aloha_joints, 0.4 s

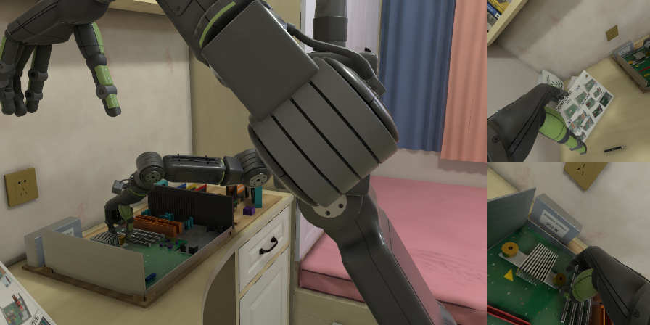R joints 38 13 -47 82 5 -78 55, 568 -87 58, 0 0 -100, 98 -19 0, 17, tips 15 24 125, 15 69 125, 7 44 74, -10 40 66, -22 39 59. L joints 89 104 -40 120 104 -96 22, 284 427 474, 0 -1 -100, -100 0 0, 96, tips 15 12 123, 21 -106 124, 4 -106 125, -13 -107 122, -28 -104 102. Torso joints 458. Base. Camera -54 852 531, 27 -93 -25, -96 -28 -1
[1.547, 1.812, -0.702, 2.097, 1.817, -1.671, 0.375, 1.00, 0.015, 0.012, 0.123, 0.021, -0.106, 0.124, 0.004, -0.106, 0.125, -0.013, -0.107, 0.122, -0.028, -0.104, 0.102, 0.660, 0.219, -0.820, 1.429, 0.093, -1.367, 0.954, 0.18, 0.015, 0.024, 0.125, 0.015, 0.069, 0.125, 0.007, 0.044, 0.074, -0.010, 0.040, 0.066, -0.022, 0.039, 0.059, 0.458, 0.000, 0.000, 0.000]

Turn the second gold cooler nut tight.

[1.547, 1.809, -0.697, 2.098, 1.817, -1.676, 0.380, 1.00, 0.015, 0.012, 0.123, 0.021, -0.106, 0.124, 0.004, -0.106, 0.125, -0.013, -0.107, 0.122, -0.028, -0.104, 0.102, 0.657, 0.162, -0.866, 1.441, 0.049, -1.414, 1.010, 0.17, 0.016, 0.025, 0.124, 0.015, 0.069, 0.126, 0.007, 0.044, 0.074, -0.010, 0.040, 0.066, -0.021, 0.039, 0.059, 0.457, 0.000, 0.000, 0.000]
